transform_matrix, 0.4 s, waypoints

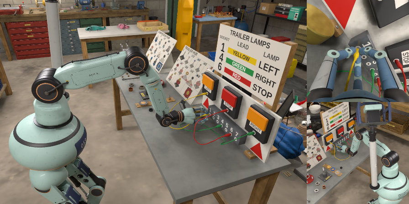R 702 199 870, 93 34 -13, 36 -79 49, 10, tips 0 -14 146, 9 6 145, -12 7 146. Base. Camera 430 -835 1545, -2 87 -50, 100 2 1
matrix: -0.065 0.363 0.929 0.702 0.508 -0.790 0.344 0.199 0.859 0.495 -0.133 0.870; gripper: 0.010; thumb: 0.000 -0.014 0.146; index: 0.009 0.006 0.145; middle: -0.012 0.007 0.146
base: 0.000 0.000 0.000

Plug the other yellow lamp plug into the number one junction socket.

matrix: -0.066 0.363 0.929 0.703 0.508 -0.789 0.344 0.199 0.859 0.495 -0.133 0.870; gripper: 0.000; thumb: 0.000 -0.001 0.139; index: -0.003 -0.002 0.137; middle: 0.004 -0.003 0.136
